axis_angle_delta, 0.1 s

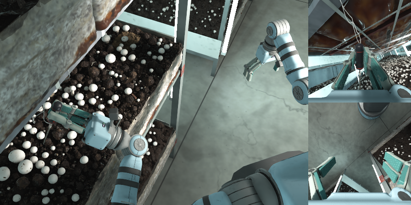R 553 -211 1126, 0 0 -100, 0 100 0, 120. L 383 572 1434, 38 75 54, 92 -27 -28, 20. Camera -166 501 2116, 58 -20 -79, -33 -94 0

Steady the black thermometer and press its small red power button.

right position: 0.0 -0.1 0.0; rotation: 0.96 -0.26 0.07 0.1
left position: 0.2 -1.1 1.8; rotation: 0.90 -0.34 -0.26 0.3; gripper: 1.2
